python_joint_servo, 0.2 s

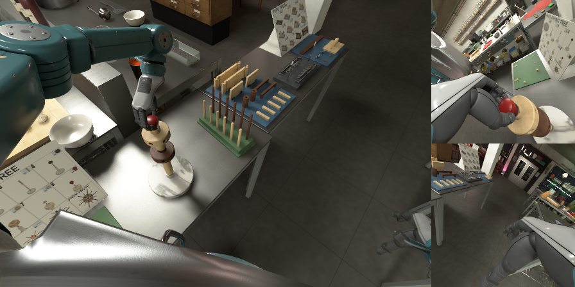R joints -5 76 -41 122 6 -53 104, 329 -378 282, 9 15 -99, 87 -50 0, 96, tips 15 -12 123, 21 106 124, 4 106 125. L joints 83 31 -106 51 110 -106 -161, 445 321 383, -1 -1 -100, 100 1 -1, 30, tips 15 -24 124, 22 -69 125, 4 -68 125. Torso joints 609. Base. Camera 83 19 857, 56 16 -81, 27 -96 0
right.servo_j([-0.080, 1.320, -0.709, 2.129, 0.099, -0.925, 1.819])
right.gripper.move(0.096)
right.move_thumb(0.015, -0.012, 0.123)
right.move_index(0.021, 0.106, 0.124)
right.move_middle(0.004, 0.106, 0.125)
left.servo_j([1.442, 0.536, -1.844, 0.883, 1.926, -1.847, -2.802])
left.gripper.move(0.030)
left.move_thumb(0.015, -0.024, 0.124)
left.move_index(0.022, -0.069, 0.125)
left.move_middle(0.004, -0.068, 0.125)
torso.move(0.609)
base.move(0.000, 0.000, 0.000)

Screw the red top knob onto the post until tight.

right.servo_j([-0.079, 1.317, -0.710, 2.127, 0.098, -0.925, 1.818])
left.servo_j([1.482, 0.512, -1.931, 0.952, 1.865, -1.838, -2.963])
left.gripper.move(0.015)
left.move_thumb(0.017, -0.053, 0.114)
left.move_index(0.021, -0.049, 0.118)
left.move_middle(0.005, -0.058, 0.121)
